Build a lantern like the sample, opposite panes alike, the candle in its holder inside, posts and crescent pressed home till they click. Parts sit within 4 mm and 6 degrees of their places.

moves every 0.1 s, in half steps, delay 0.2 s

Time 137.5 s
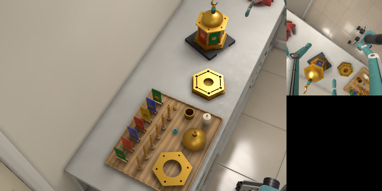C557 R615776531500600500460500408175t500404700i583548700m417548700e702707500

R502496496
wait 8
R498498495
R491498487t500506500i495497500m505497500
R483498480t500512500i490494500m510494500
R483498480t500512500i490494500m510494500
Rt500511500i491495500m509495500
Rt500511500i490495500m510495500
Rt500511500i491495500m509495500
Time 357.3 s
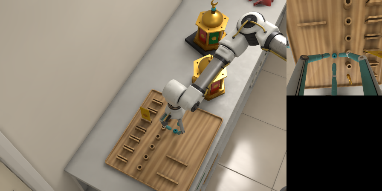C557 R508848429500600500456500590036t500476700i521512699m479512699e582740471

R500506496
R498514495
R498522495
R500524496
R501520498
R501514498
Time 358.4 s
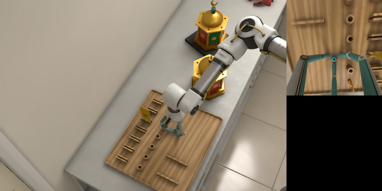C557 R508853429500600500456500590036t500476700i521512699m479512699e581743469

R502498496
Rt500505500i496498500m504498500
Rt500505500i496498500m504498500
Rt500505500i496498500m504498500
Rt500505500i496498500m504497500
Rt500505500i496498500m504497500
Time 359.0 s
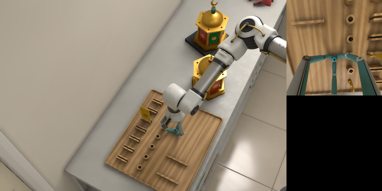C557 R508853429500600500456500590020t500484700i515509699m485509699e581743469

Rt500501500i499500500m500499500
Rt500504498i494496498m505497498
Rt500507497i491494496m509495496
hold
R502494496t500506498
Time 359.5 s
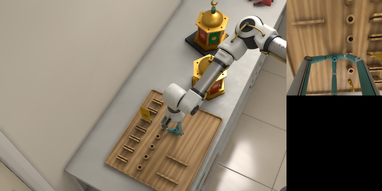C557 R508853429500600500456500590017t500487699i513508700m487508699e581743469

R502488496
R501478498e504486505
R504466502m508496498e509478509
R508452511e519470516
R520440523e532464525
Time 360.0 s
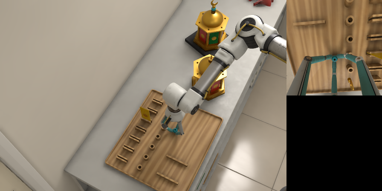C557 R508851429500600500456500590016t500487699i513508699m487507699e581742470

R529428540
R540422554
R549416567500500500500
R554414575
R557414578
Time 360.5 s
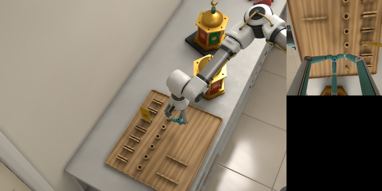C557 R513838437500600500456500590016t500487699i513508699m487508699e588735475

R558416579e587454531
R558418579
R558418581
R559418582
R559418582
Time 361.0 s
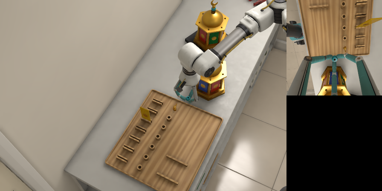C557 R526819456499600500456500590016t500487699i513508699m487508699e611724483

R559420582m509497497
R558422584
R560422585e580482502
R562424585e577480499
R562426585
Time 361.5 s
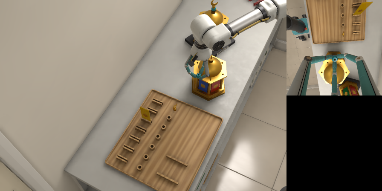C557 R537804472499600500456500590016t500487699i513508699m488508699e626720485

R560438580
R554454575
R542478555t500505499i491496497m507495497
R524500532
R512514513
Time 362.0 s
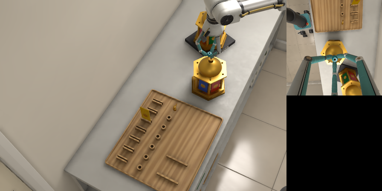C557 R550791491499600500456500590016t500487699i513508699m488508699e642718485

R504514502
R501508498
hold
hold
hold
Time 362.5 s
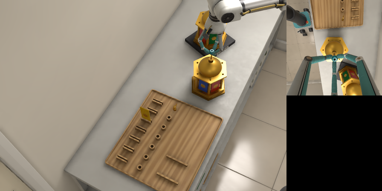C557 R551794493500600500456500590016t500487699i513508699m488508699e643719485

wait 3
R501502494501500503500
R502506492502500505500
R504508493
R503508495
R502508496
R500508496
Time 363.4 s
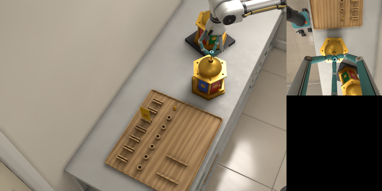C557 R551795493498600501456498590016t500487699i513508699m488508699e644719485

R500508496i490495496m508497497
R502506496
R502504496
Ri491495497
hold
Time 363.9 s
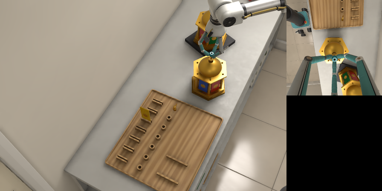C557 R551797493498600501456498590016t500487699i513508699m487508699e644720484

hold
R502502496
R502508496
R502518496
R502522496
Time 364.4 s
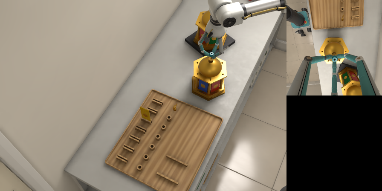C557 R551798493498600501456498590016t500487699i513508699m488508699e644720485

R501520498
R499514497
hold
R500502496
R502500496
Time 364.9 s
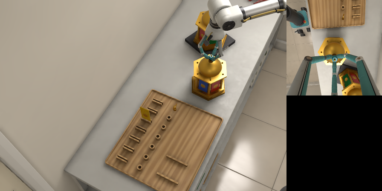C557 R551802493498600501456498590016t500487699i513508699m488508699e644721485

hold
hold
hold
Rt500503499i495498499m504498499
Rt500499500i499500500m500500501
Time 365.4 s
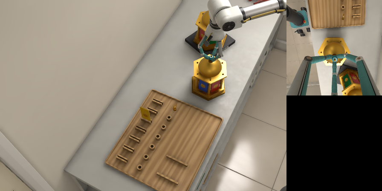C557 R551803493498600501456498590016t500487699i513508699m488508699e644721485

Ri501500500m499500500
Rt500498500i501501500m499501500
Rt500498500i502501499m498501499
Rt500497500i502501500m498502500
Rt500493500i504502500m495502500
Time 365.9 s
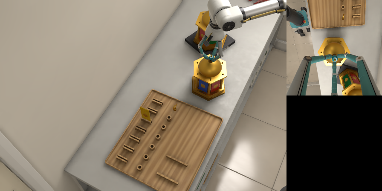C557 R551803493498600501456498590020t500485699i515509700m486509699e644721485

hold
hold
hold
R502490496
R502478496
R497462496500498500500
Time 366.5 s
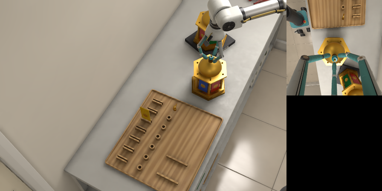C557 R551803493498600501456498590032t500478699i519511699m481511699e644721485

R490446497500496500500
R468450493500490500500
R440472485500486500500
R416506475500480500500e419488506
R404536464501476498500e402494504
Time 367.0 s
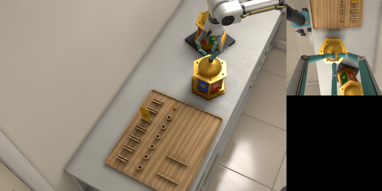C557 R547795492498600500452498588032t500478699i519511699m481511699e640719485

R404558455501470498500e397500499
R408572447501468498500
R415576441500466500500
R421580435500466500500
R427582431499466502500
